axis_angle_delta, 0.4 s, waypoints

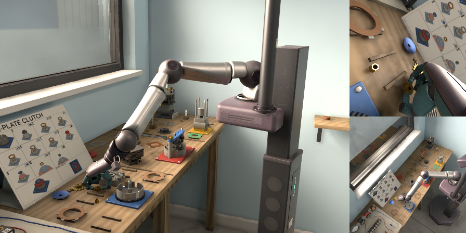R 414 571 2, 13 -16 -98, 79 61 0, 12, tips 17 28 106, 18 65 108, 6 44 70, -10 40 62, -21 39 56. Base. Camera -512 1399 618, 55 -79 -26, -82 -57 1

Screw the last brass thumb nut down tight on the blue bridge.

position: 0.0 -1.2 4.3; rotation: 0.36 -0.29 0.89 0.6; gripper: 0.0; thumb: 0.1 1.0 -0.3; index: 0.2 -1.1 -0.4; middle: 0.0 0.0 -0.4; ring: 0.0 0.0 -0.4; little: 0.0 0.0 -0.2
base: 0.0 0.0 0.0
